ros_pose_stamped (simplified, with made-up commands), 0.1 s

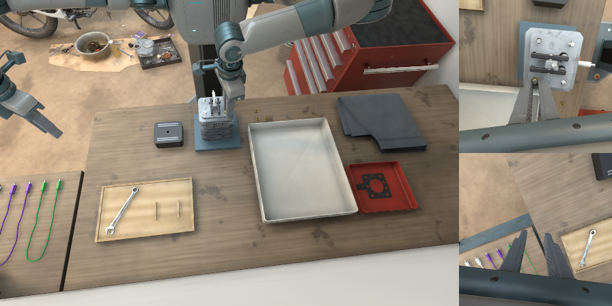R 559 -510 227, 0 0 -100, 52 85 0, 33. L 507 23 183, 0 0 -100, -97 -22 0, 12. Base. Camera 973 -44 813, -43 7 -90, 12 99 2
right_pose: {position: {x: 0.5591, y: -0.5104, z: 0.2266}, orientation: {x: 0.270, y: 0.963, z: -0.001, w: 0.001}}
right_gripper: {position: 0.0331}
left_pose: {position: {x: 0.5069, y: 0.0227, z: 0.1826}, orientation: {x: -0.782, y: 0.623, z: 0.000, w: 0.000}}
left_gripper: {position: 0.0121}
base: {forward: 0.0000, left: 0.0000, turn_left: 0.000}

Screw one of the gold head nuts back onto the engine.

right_pose: {position: {x: 0.5588, y: -0.5104, z: 0.2265}, orientation: {x: 0.270, y: 0.963, z: -0.001, w: 0.001}}
left_pose: {position: {x: 0.5113, y: 0.0225, z: 0.1828}, orientation: {x: -0.569, y: 0.822, z: 0.000, w: 0.000}}
left_gripper: {position: 0.0000}
base: {forward: 0.0000, left: -0.0002, turn_left: 0.000}
